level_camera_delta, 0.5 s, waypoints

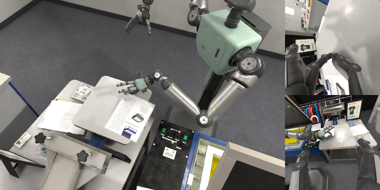R -11 742 1034, -26 45 -85, -94 10 34, 126, tips 0 -75 145, 23 74 147, 0 74 147, -23 74 147. L -79 966 709, -82 54 -18, 49 83 26, 0, tips 0 11 146, 23 -91 138, 0 -5 149, -23 -91 138. Camera 1926, 2 81 58, 100 -2 0

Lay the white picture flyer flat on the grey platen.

R500500500500500500500 L522521514497561501500t500493497i500500500m500510496r500500500
